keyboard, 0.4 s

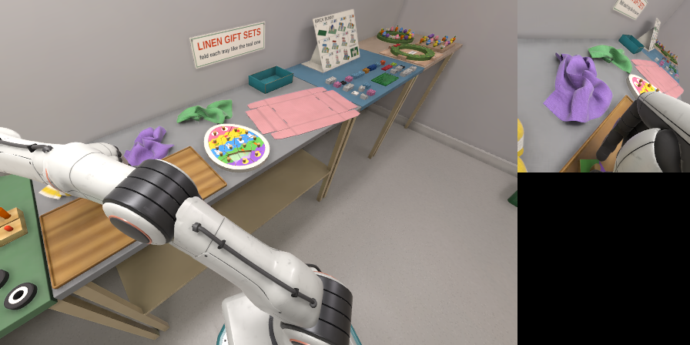R -467 541 464, 3 100 6, 58 -7 81, 4, tips 21 48 177, 22 85 178, 9 62 105, -14 57 93, -30 55 85. Base. Camera 583, 0 74 68, 100 0 0

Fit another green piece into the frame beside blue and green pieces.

> f3 x4 thumb 0 3 0 index 1 -3 0
